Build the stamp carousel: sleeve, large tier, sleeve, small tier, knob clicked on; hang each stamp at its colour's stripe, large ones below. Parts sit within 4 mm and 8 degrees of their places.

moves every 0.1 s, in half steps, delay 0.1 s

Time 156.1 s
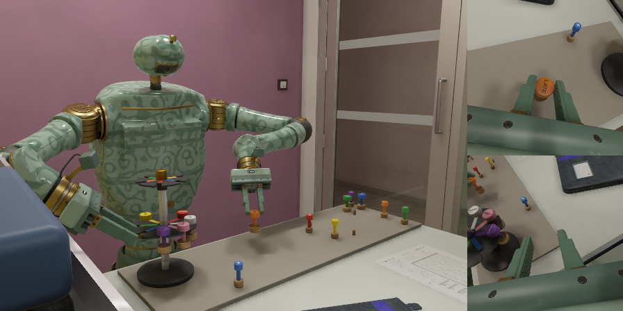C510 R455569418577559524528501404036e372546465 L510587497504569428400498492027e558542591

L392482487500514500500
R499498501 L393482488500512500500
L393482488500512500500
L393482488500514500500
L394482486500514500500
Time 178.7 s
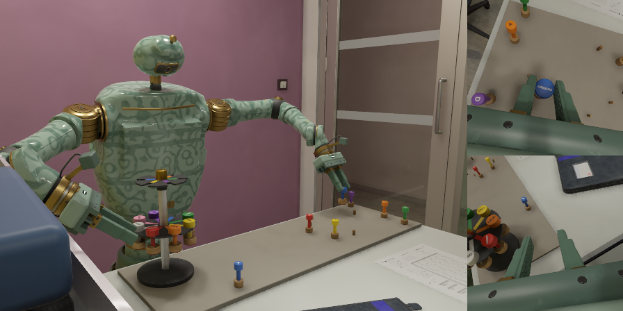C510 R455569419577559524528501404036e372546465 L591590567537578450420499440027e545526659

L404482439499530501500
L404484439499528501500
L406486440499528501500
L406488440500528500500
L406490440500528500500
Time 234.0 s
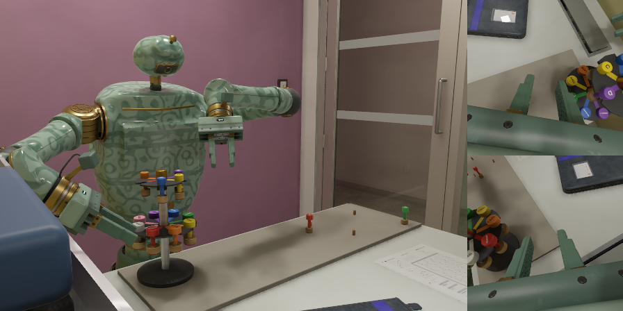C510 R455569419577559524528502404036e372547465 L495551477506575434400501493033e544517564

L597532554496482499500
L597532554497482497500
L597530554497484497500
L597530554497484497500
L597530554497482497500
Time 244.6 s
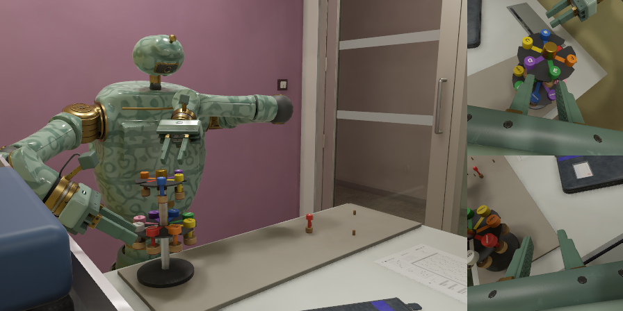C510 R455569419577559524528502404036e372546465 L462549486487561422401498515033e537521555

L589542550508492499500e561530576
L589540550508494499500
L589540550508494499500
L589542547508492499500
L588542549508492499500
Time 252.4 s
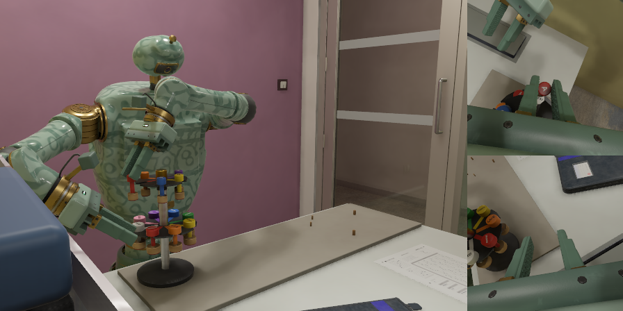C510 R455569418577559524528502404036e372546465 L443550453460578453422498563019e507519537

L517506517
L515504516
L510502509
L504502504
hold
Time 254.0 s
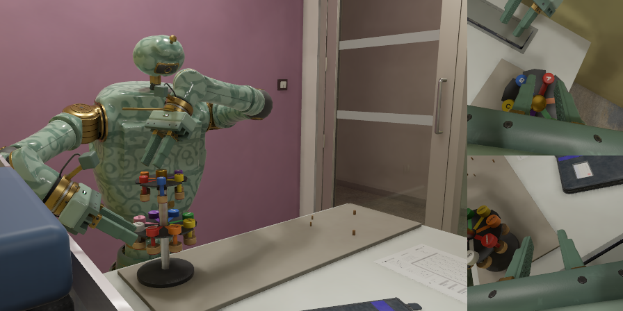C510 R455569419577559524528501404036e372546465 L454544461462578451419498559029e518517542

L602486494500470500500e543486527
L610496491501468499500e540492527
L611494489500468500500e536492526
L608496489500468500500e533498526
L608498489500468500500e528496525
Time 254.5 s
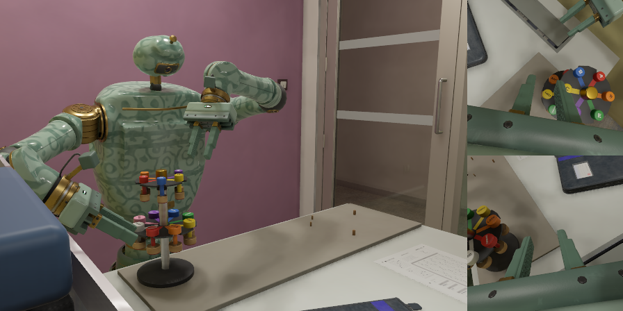C510 R455569419577559524528501404036e372546465 L482541458477579443406498534029e530512551

L608498489500470500500
L601496491500472497500
L579498495500476497500
L554498497500484500500
L528498498500492500500
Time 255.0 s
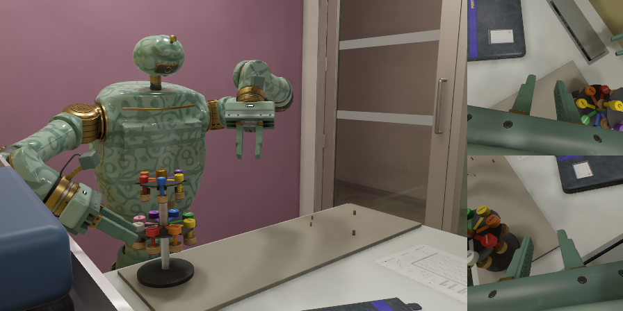C510 R455569419577559524528502404036e372546465 L508541455493579439400498509029e536511556

hold
hold
hold
hold
hold
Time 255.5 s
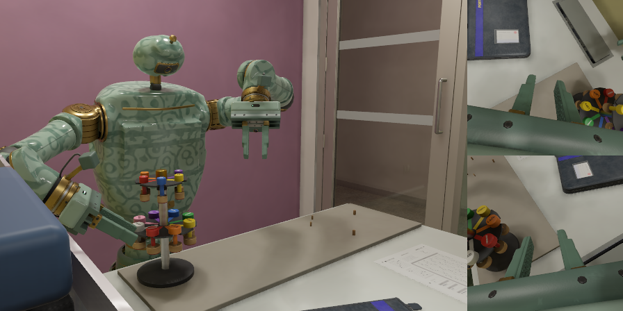C510 R455569419577559524528502404036e372546465 L511541455494579439400498507029e536512556

hold
hold
hold
hold
hold
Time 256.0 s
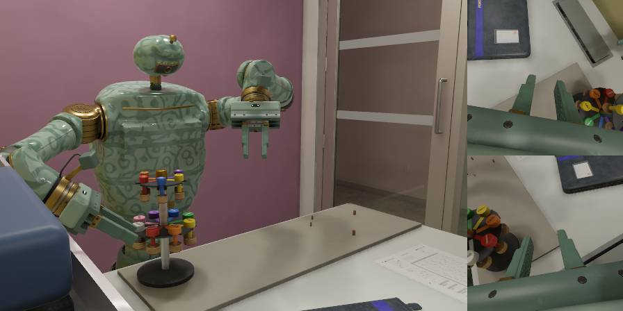C510 R455569419577559524528501404036e372546465 L510541455494579439400498507029e536512556

done
